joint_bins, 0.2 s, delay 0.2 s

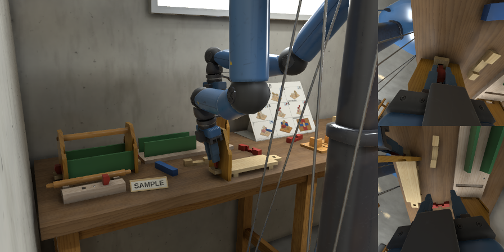R joints -28 29 69 2 -103 -75, 526 33 197, -9 0 -100, 97 24 -8, 46. L joints -7 -13 99 13 -85 97, 351 136 72, 1 -22 -98, 100 3 0, 21. Torso joints 845. Base. Camera -584 664 457, 88 -41 -24, -42 -91 0

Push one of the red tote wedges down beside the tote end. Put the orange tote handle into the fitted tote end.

134 128 130 125 131 171 126 128 130 119 128 135 126 0 128 128 128 128
